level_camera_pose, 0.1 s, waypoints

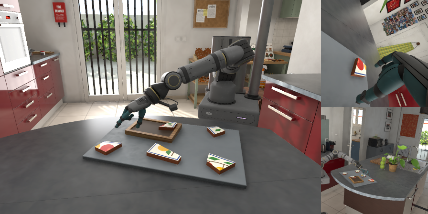R -110 318 674, -41 91 5, -73 -30 -61, 51, tips 13 -4 105, 12 83 105, 5 36 62. Base. Camera 401, 0 35 94, 100 -1 0
R472580418459591505427470439051t500500500i500500500m500500500 B500500500

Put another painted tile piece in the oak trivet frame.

R466581414452586515440480423051t500499500
